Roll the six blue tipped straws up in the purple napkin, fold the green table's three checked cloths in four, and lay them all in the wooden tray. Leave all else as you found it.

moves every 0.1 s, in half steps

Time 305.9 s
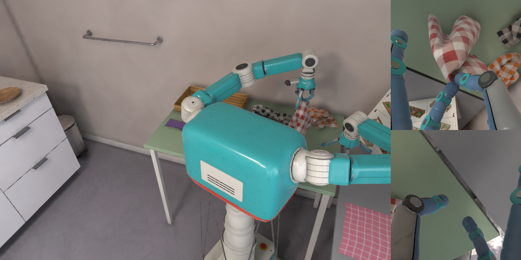C539 R647737492514594531467534412029t500479623i593500611m500521623r407500611e662681407 L614706549503600501426501567000t500508621i576500622m500496618r425500622e544672559

L502476504506518489500
L502476504506516489500
L503476502505516491500
L502480501505516491500
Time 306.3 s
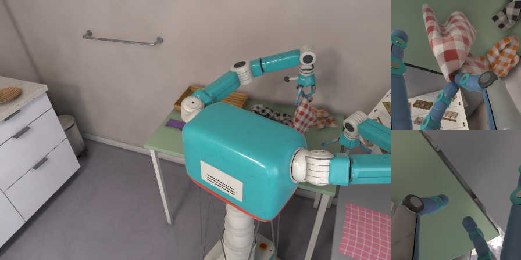C539 R647737492514594531467534412029t500479623i593500611m500521623r407500611e662681407 L615702550510599504434504575000t500508621i576500622m500496618r425500622e542670561

L502482501506514492500
L500486503505510494500
L500488500501508496500
L500492500500504497500
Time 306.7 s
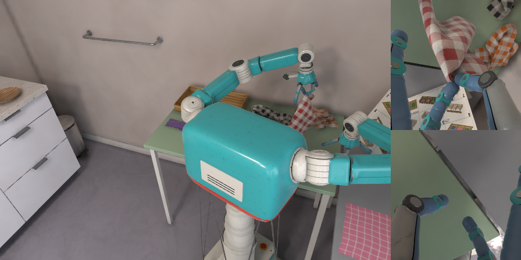C539 R647737492514594531467534412029t500479623i593500611m500521623r407500611e662681407 L616699551516599506443505582000t500508621i576500622m500496618r425500622e540669562

hold
hold
L498498496
hold
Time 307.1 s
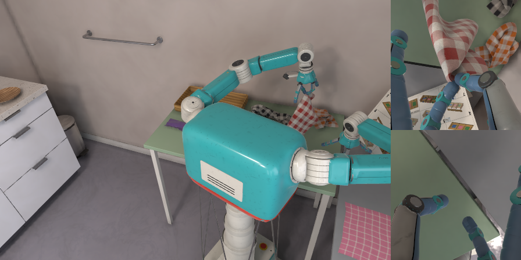C539 R647737492514594531467534412029t500479623i593500611m500521623r407500611e662681407 L616698551517598506443505582000t500508621i576500622m500496618r425500622e540669562

hold
hold
hold
hold
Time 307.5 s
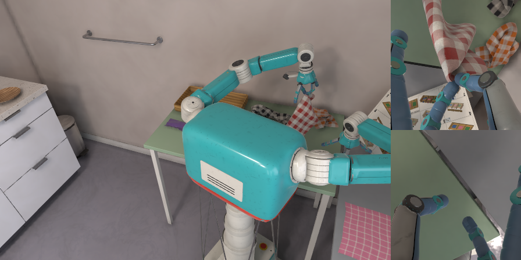C539 R647737492514594531467534412029t500479623i593500611m500521623r407500611e662681407 L616699550517598506443505582000t500508621i576500622m500496618r425500622e540669562

hold
hold
hold
hold
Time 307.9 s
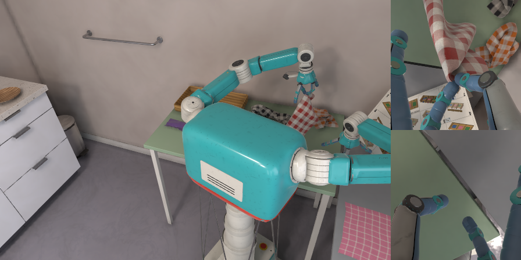C539 R647737492514594531467534412029t500479623i593500611m500521623r407500611e662681407 L616699550517598506443505582000t500508621i576500622m500496618r425500622e540669562

hold
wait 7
L500496497500498500500
L502496494498494499500
L503498490498490499500
